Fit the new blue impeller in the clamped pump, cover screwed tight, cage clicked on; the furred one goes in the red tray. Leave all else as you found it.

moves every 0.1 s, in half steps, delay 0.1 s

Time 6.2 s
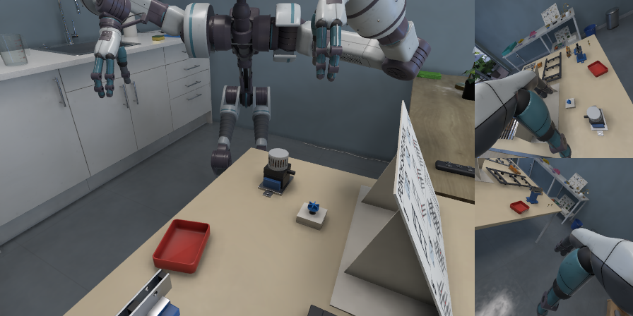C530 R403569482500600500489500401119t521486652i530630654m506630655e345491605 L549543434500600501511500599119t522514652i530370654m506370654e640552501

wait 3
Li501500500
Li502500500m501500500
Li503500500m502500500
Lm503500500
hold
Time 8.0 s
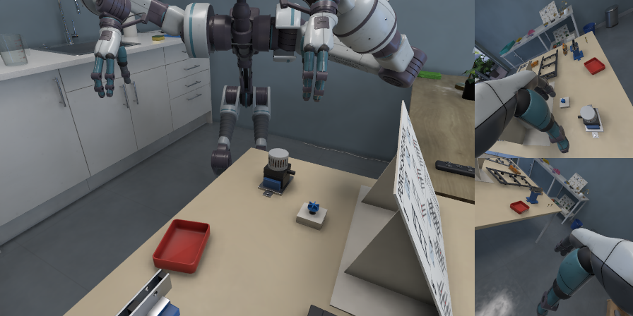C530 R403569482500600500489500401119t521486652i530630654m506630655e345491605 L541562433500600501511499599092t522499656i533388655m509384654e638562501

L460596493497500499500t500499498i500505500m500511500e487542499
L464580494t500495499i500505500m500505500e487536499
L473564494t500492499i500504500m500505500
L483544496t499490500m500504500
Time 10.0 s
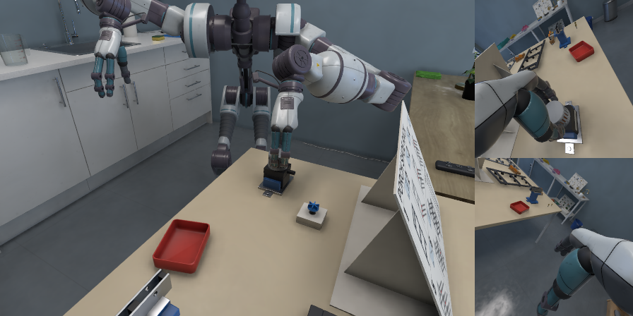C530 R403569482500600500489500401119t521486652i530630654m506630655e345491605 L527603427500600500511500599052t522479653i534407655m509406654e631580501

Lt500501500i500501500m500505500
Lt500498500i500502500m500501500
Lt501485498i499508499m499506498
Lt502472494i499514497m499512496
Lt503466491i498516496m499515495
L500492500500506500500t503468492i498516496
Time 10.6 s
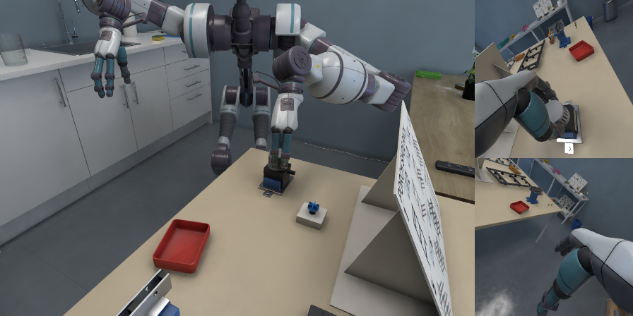C530 R403569482500600500489500401119t521486652i530630654m506630655e345491605 L527603427500600500511500599047t521477653i534409655m509410654e631580501

L500478500500512500500t503467491i498518496m500516495
L499458498500522500500i498519496
L499444498500532500500
L492442473500546500500
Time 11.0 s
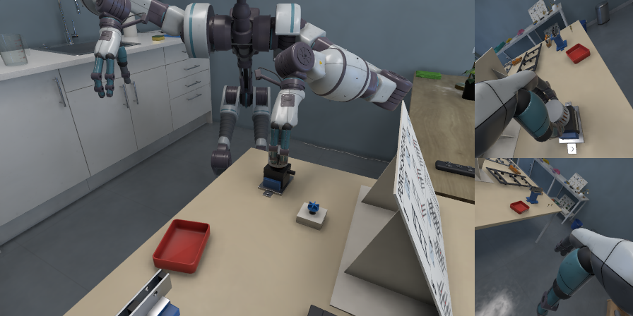C530 R403569482500600500489500401119t521486652i530630654m506630655e345491605 L527598427500600500523500597047t521476653i534408654m509410654e633576501

L483452442500558500500e487470480
L477486416501566502500
L475528408501568502500
L476562410501568502500
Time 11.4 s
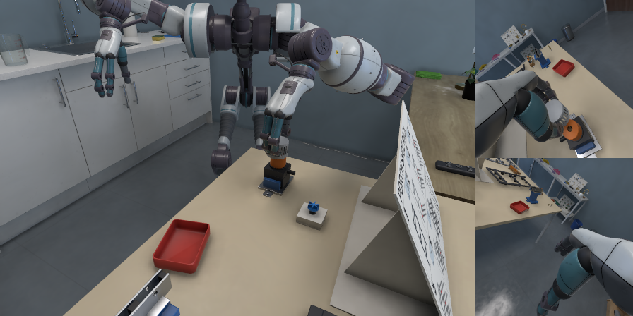C530 R403569483500600500489500401119t521486652i530630654m506630655e345490605 L523591415501600500561500579047t521476653i534408655m509410654e627573496

L477576416501568502500
L480582430500564500500
L482582444498558501500
L488572464498538501500
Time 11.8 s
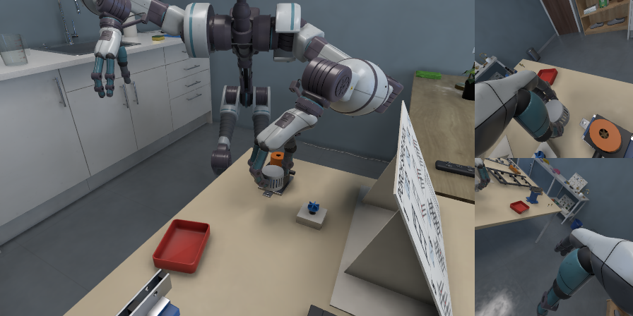C530 R403569482500600500489500401119t521486652i530630654m506630655e345490605 L519606399501600501591499542047t521476653i534408655m509410654e613579488

L495558483498516501500
L500540496
L502524499t502472494i498516497m500513497
L500512500t501488498i499507499m500506499
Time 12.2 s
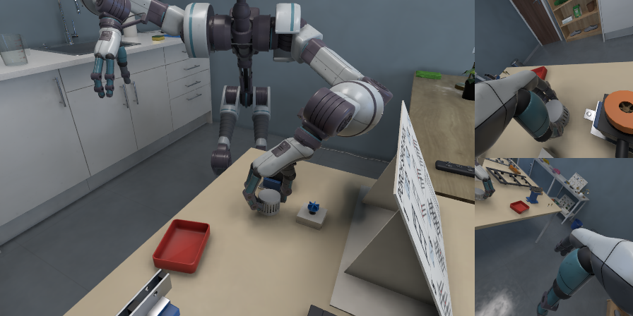C530 R403569482500600500489500401119t521486652i530630654m506630655e345490605 L518617395500600500595500531047t521476653i534408655m509410654e610583488

L500508500t500501500i500499500m500500499e504496500
Lm500500499
Li500499500m500499500
Lt500499500i500499500m500499500
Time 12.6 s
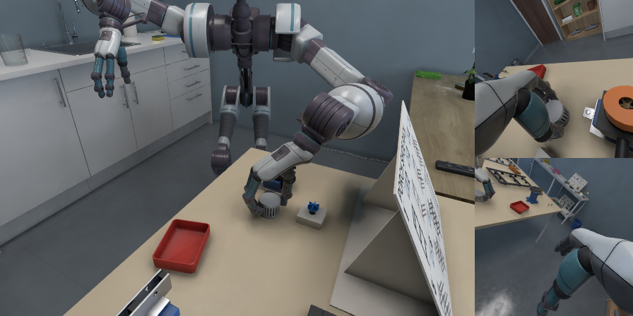C530 R403569482500600500489500401119t521486652i530630654m506630655e345490605 L518619395500600500595500531051t521479653i534407655m509408654e610582488

Lt500501500i500498500m500498500
Lt500505500i500494500m500494500
Lt500506500i500494500m500493500
Lt500504500i500496500m500495500
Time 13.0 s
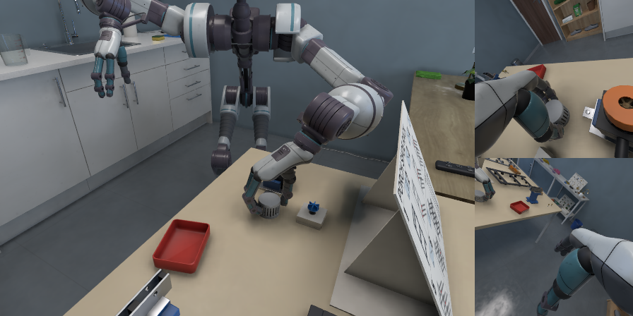C530 R403569482500600500489500401119t521486652i530630654m506630655e345491605 L518619395500600500595500531058t521481653i534403655m509404654e610582488

L500494500t500501500i499500500m500499500
L500476500t500499500
L498456501500508500500i500501500
L500444504500528500500
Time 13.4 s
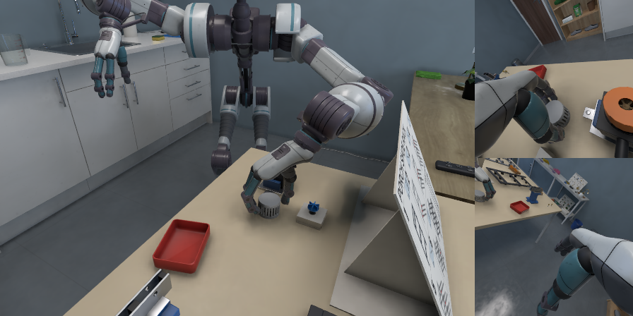C530 R403569482500600500489500401119t521486652i530630654m506630655e345490605 L518616395500600500595500531062t521483653i533401655m509401654e610580487

L503440512500548500500t500497500i500503500m500502500
L508440527502562499500t500495500i500505500m500505500
L511446545502568499500t500495500i500505500
L515452559502570499500t500496500i500504500m500504500e486470484
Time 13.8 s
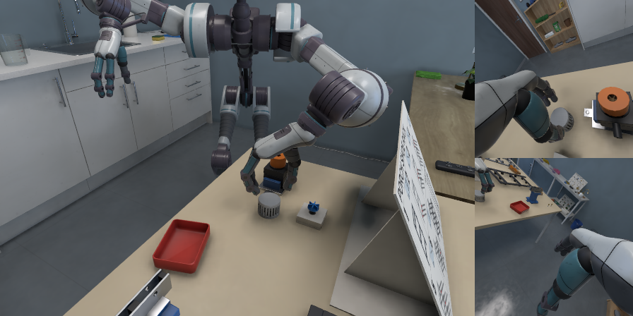C530 R403569482500600500489500401119t521486652i530630654m506630655e345490605 L519604399500600499600500496055t521480653i534405655m509405654e605575483

L518458566502572499500t500499500i500501500m500501500e491472489
L519460568501572497500t501492499i499505499m500504499
L517466569503570497500t500499500i500501500m500501500
L518470571503570497500t500496500i500503500m500502500e500464491
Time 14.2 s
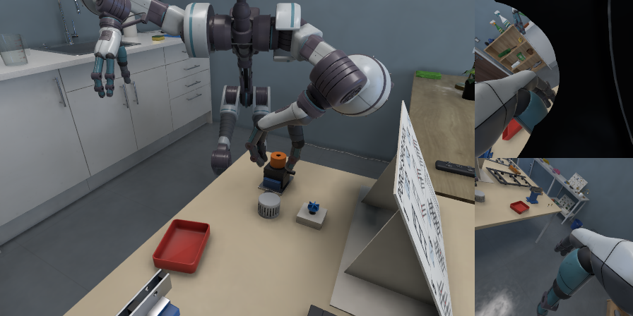C530 R403569482500600500489500401119t521486652i530630654m506630655e345490605 L523595413499600498585500447045t522475653i533409654m509408654e605570482

L518486566504570498500t499502501i500499501m500499501e514444492
L516514556504570498500t500501500i500499500e512438493
L511542541504560498500e503450492
L504548520504534498500e503466497
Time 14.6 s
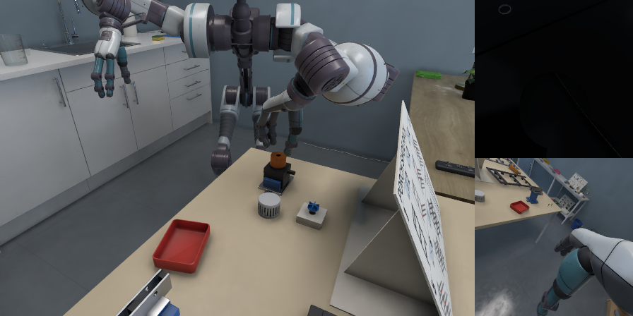C530 R403569483500600500489500401119t521486652i530630654m506630655e345490605 L526594426499600499550499413047t521475653i533409655m509408654e607560481

L502546505502512499500t500497500i500504500m500503500e504482498
L502534499t500495500i500505500m500505500
L502522499i500505500m500505500
Lt500496500i500505500m500505500
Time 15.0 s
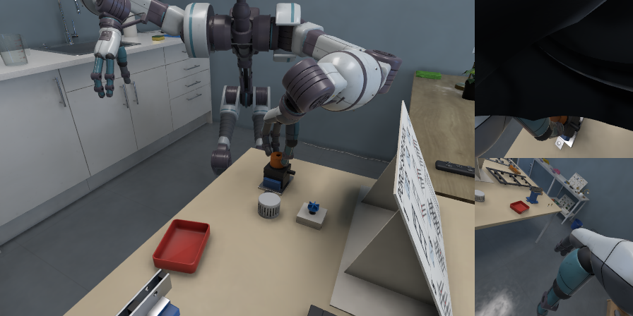C530 R403569482500600500489500401119t521486652i530630654m506630655e345490605 L527603427499600500541500409040t522472653i533412655m509412655e608558481

L500504500t500501500i501500500m500505500
Lt500492499i500504499m500504499
L500502500t502479495i499510498m500508497
Lt503468490i498515496m499513494
Lt503468490m499514494
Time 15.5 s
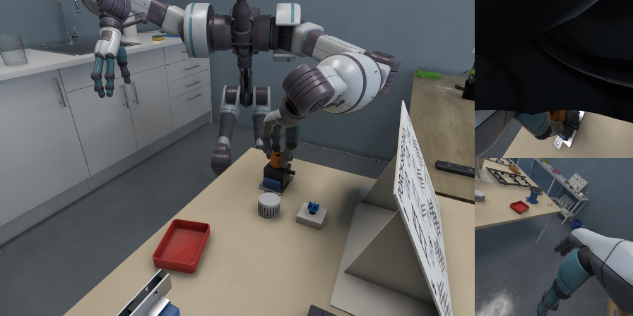C530 R403569482500600500489500401119t521486652i530630654m506630655e345490605 L527604427499600500541500409035t522470653i534415654m509415654e608559481

L500500500500484500500t503468490i498516496m499515495
L500500500500442500500e550504524
L502500499500404500500
L502500499500386500500e603508562
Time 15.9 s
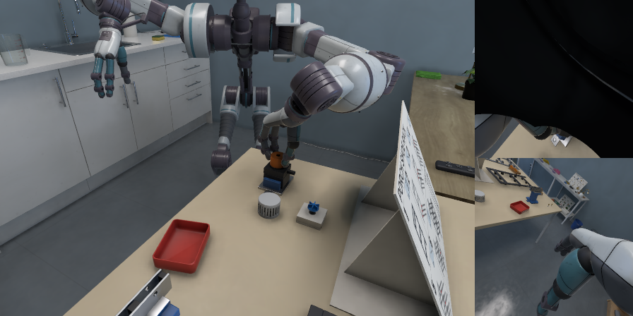C530 R403569482501600500489500401119t521486652i530630654m506630655e345491605 L527604427501600500571499429034t519469653i535416654m509414654e617559485

L502500499499386503500
L501500497497394503500e597486567
L504500498497402503500e583472560
L504500498497410503500
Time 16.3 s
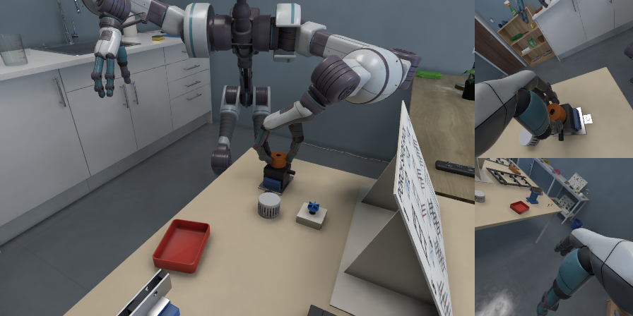C530 R403569483501600500489500401119t521486652i530630654m506630655e345491605 L527603427502600501600498498034t521469653i534415655m509415654e635557497

L504500498497418503500
L504500498499422503500e539478533
L502500499499424503500
L502500499498426501500e513508514
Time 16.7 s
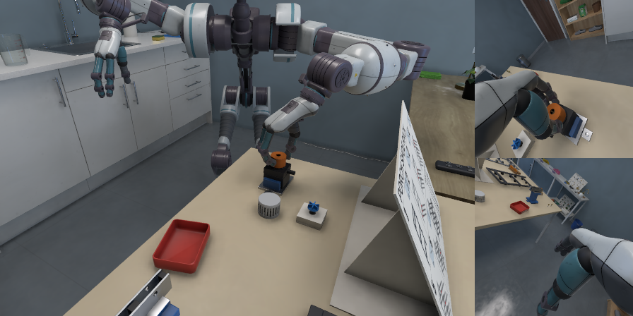C530 R403569482501600500489500401119t521486652i530630654m506630655e345490605 L527603427500600501585499553034t522469653i534415655m509415654e643552504

L502500499497426499500e501542506
L502500499497420499500e486566497
L502500499497414499500t504469490i497517495
L502502499500406500500
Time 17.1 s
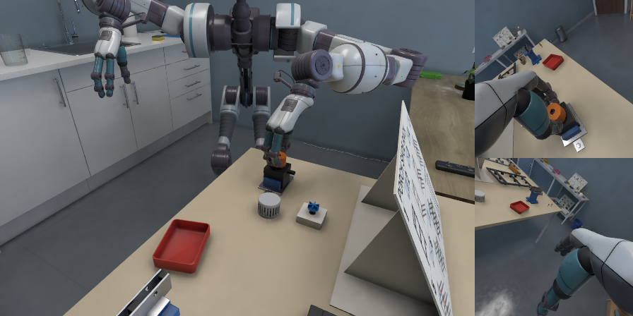C530 R403569482501600500489500401119t521486652i530630654m506630655e345490605 L527603427499600501542500591034t522469653i534415655m509415654e641562504

L500502500499400498500
L500500500499394498500t501479495i498511497m500510497
L498500501501388497500t500495499i500503499m500502499e405518432
L498500501501400497500t499500500i501500500m500499500
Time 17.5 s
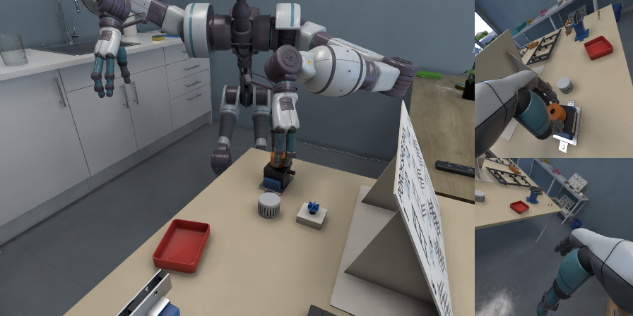C530 R403569482500600500489500401119t521486652i530630654m506630655e345490605 L527603427498600500468499595035t523470653i534414655m509415654e627567493

L498500501500440496500t499500500i500499500
Lt500500499m500499500
Li499498500m500499500
Lt500502500i500496500m500496500
